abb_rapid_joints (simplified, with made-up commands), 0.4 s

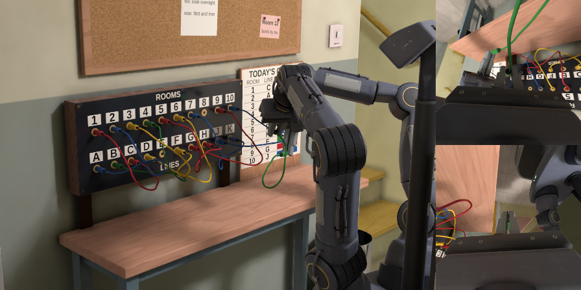R joints -5 21 38 74 -4 92 -64, 387 -12 193, -14 41 -90, -96 -30 1, 5. L joints -8 -14 29 95 -10 65 0, 358 80 270, 58 -37 -72, 54 84 0, 13. Torso joints 255. Base. Camera -704 1314 630, 70 -67 -24, -69 -72 0
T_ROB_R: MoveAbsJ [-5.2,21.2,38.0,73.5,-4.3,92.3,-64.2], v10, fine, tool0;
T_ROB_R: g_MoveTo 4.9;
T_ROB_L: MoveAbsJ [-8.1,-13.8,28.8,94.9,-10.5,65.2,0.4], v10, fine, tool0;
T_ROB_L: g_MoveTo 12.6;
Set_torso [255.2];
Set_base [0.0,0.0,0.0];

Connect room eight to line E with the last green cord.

T_ROB_R: MoveAbsJ [-10.8,27.8,38.9,66.7,-6.4,93.6,-63.8], v150, fine, tool0;
T_ROB_R: g_MoveTo 0.0;
T_ROB_L: MoveAbsJ [-1.2,-21.5,21.1,101.0,-13.5,58.1,2.2], v300, fine, tool0;
T_ROB_L: g_MoveTo 0.4;
Set_base [0.1,0.0,0.0];
